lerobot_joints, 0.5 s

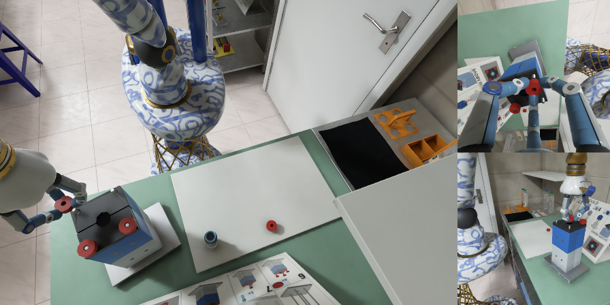R joints 57 20 34 87 -11 76 -166, 452 -237 1112, 1 1 -100, -81 59 0, 21, tips 0 -17 145, 14 10 146, -18 10 146. Torso joints 539. Base. Camera 671 -16 1535, -46 19 -87, 33 94 3
{"j1.pos": 57.4, "j2.pos": 19.8, "j3.pos": 34.0, "j4.pos": 87.3, "j5.pos": -10.7, "j6.pos": 76.0, "j7.pos": -166.3, "grip.pos": 15, "thumb_x.pos": 0.0, "thumb_y.pos": -17.0, "thumb_z.pos": 144.8, "index_x.pos": 14.4, "index_y.pos": 9.8, "index_z.pos": 145.6, "middle_x.pos": -18.4, "middle_y.pos": 10.0, "middle_z.pos": 146.2, "t1.pos": 538.7, "forward.pos": 0.0, "left.pos": 0.0, "turn_left.pos": 0.0}

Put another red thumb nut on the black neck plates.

{"j1.pos": 57.1, "j2.pos": 20.0, "j3.pos": 33.9, "j4.pos": 87.1, "j5.pos": -10.9, "j6.pos": 76.0, "j7.pos": -166.0, "grip.pos": 14, "thumb_x.pos": -1.0, "thumb_y.pos": 7.0, "thumb_z.pos": 130.8, "index_x.pos": -21.6, "index_y.pos": -7.2, "index_z.pos": 117.6, "middle_x.pos": 20.6, "middle_y.pos": -10.0, "middle_z.pos": 114.2, "t1.pos": 538.7, "forward.pos": 0.1, "left.pos": -0.1, "turn_left.pos": 0.0}
